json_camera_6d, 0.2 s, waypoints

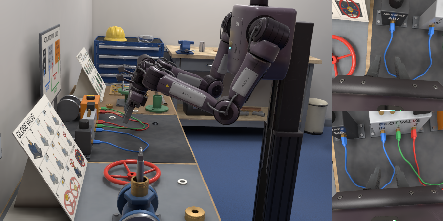R -171 -14 1736, -42 88 22, -9 -28 96, 32. L -159 32 1577, -42 88 22, -9 -29 95, 32. Base. Camera 627, 5 -96 -28
{"right": {"position": [-0.171, -0.014, 1.736], "rotation": [-0.904, -0.382, -0.194, -0.088, -0.277, 0.957], "gripper": 0.032}, "left": {"position": [-0.159, 0.032, 1.577], "rotation": [-0.905, -0.378, -0.197, -0.088, -0.285, 0.954], "gripper": 0.032}, "base": [0.000, 0.000, 0.000]}

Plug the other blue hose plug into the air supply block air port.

{"right": {"position": [-0.158, -0.023, 1.737], "rotation": [-0.902, -0.384, -0.196, -0.088, -0.281, 0.956], "gripper": 0.032}, "left": {"position": [-0.145, 0.024, 1.574], "rotation": [-0.903, -0.381, -0.197, -0.090, -0.281, 0.955], "gripper": 0.032}, "base": [0.000, 0.000, 0.000]}
